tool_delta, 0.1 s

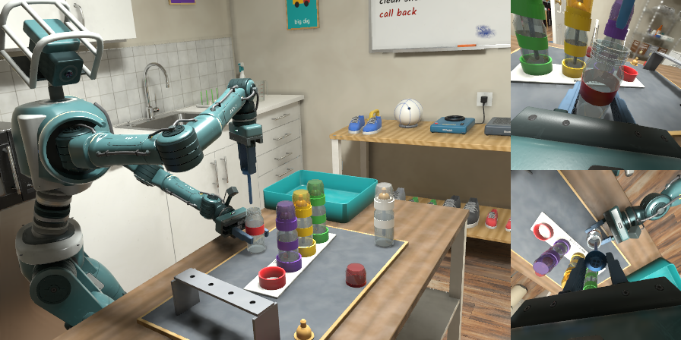R -48 359 1228, 0 100 0, -47 0 88, 37. L -39 561 1219, 68 19 -71, -72 -1 -69, 51. Base. Camera 1421, -2 29 96, 100 8 0

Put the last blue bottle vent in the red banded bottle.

R500498503500500500497 L500500500500500500495 B500500500
